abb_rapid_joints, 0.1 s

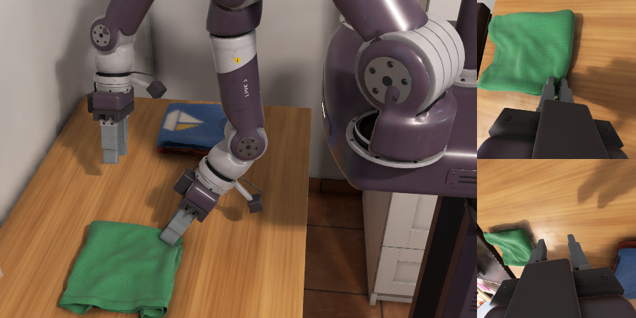R joints -10 56 22 69 32 34 -15, 529 -42 874, 0 30 -95, -3 -95 -30, 42. L joints -33 43 56 90 46 -42 -16, 397 99 813, 56 22 -80, -1 -96 -27, 13. Torso joints 784. Base. Camera 196 883 1555, 9 -80 -59, -99 -11 0
T_ROB_R: MoveAbsJ [-9.7,56.1,21.8,68.5,31.9,34.3,-15.3], vmax, fine, tool0;
T_ROB_R: g_MoveTo 42.4;
T_ROB_L: MoveAbsJ [-33.0,42.7,56.1,90.1,46.0,-42.4,-15.7], vmax, fine, tool0;
T_ROB_L: g_MoveTo 12.7;
Set_torso [783.7];
Set_base [0.0,0.0,0.0];

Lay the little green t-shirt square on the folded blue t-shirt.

T_ROB_R: MoveAbsJ [-9.8,56.2,21.8,68.5,31.8,34.4,-15.2], vmax, fine, tool0;
T_ROB_L: MoveAbsJ [-32.6,42.9,56.3,89.9,45.5,-42.6,-15.6], vmax, fine, tool0;
T_ROB_L: g_MoveTo 6.7;
Set_base [-0.1,0.0,0.0];
